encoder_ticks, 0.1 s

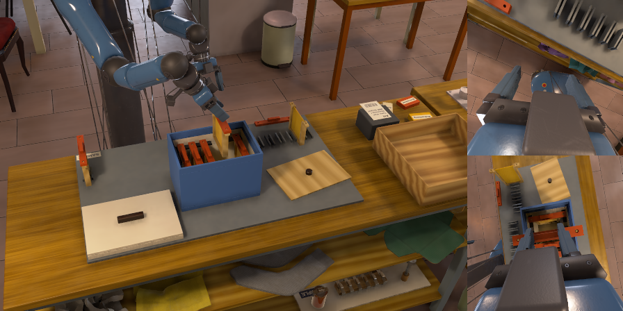R joints -14 42 82 32 -102 -49, 652 43 315, 15 57 -81, 97 -25 0, 49. L joints 0 -39 142 0 -80 0, 287 215 123, 39 0 -92, 0 -100 0, 94. Torso joints 736. Base. Camera 1709 -607 1200, -63 42 -65, 54 84 2
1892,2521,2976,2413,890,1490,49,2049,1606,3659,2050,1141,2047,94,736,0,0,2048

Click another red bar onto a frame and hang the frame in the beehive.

1892,2515,2962,2407,900,1480,39,2049,1607,3659,2050,1141,2047,94,735,0,0,2048
